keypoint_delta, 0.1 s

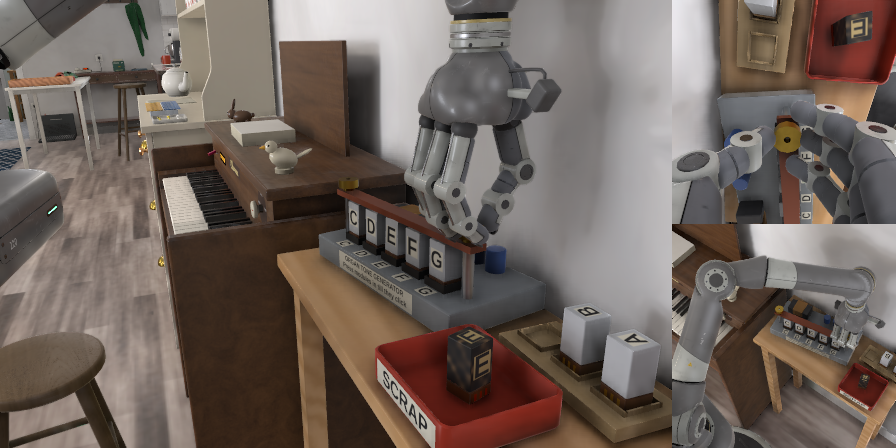R 143 195 591, 0 100 0, -92 0 -38, 23, tips 0 -21 176, 30 14 177, 0 26 179, -30 14 176. Camera 1130, -1 32 95, 100 4 0

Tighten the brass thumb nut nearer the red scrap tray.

R499502498488500482511500519t500510497i500500500m500488497r500501500
